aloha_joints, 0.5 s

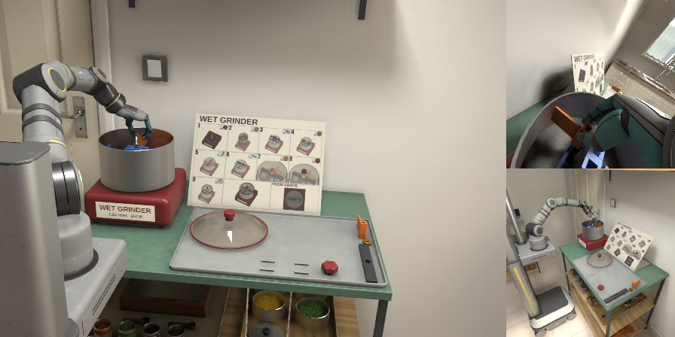R joints -33 49 -38 64 -13 62 107, 634 3 1029, 30 0 -95, 5 -100 2, 13, tips 13 26 104, 20 52 105, 5 51 106. Torso joints 578. Base. Camera -783 -438 1506, 93 6 -37, 8 -100 4
[-0.578, 0.862, -0.665, 1.109, -0.232, 1.090, 1.861, 0.16, 0.013, 0.026, 0.104, 0.020, 0.052, 0.105, 0.005, 0.051, 0.106, 0.578, 0.000, 0.000, 0.000]

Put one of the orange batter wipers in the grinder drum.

[-0.574, 0.872, -0.663, 1.108, -0.230, 1.083, 1.864, 0.00, 0.014, 0.041, 0.099, 0.019, 0.044, 0.103, 0.005, 0.043, 0.102, 0.578, 0.000, 0.000, 0.000]
